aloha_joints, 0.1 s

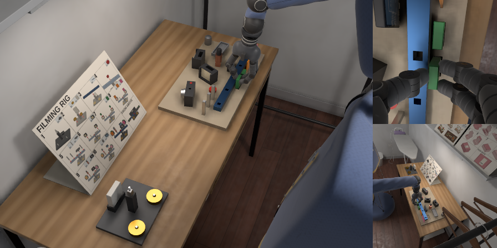R joints 106 71 -122 110 -68 -3 -68, 659 -531 70, 9 3 -100, -96 -26 -9, 9, tips 0 -18 176, 15 13 178, -15 13 178. Torso joints 712. Base. Camera 21 590 1156, 43 -52 -73, -77 -64 0
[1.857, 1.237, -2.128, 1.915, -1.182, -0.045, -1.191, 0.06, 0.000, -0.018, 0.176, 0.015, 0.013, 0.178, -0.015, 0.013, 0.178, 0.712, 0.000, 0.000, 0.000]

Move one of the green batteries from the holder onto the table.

[1.891, 1.234, -2.098, 1.919, -1.239, -0.015, -1.179, 0.00, 0.000, 0.000, 0.168, 0.015, 0.000, 0.172, -0.015, 0.000, 0.172, 0.712, 0.000, 0.000, 0.000]
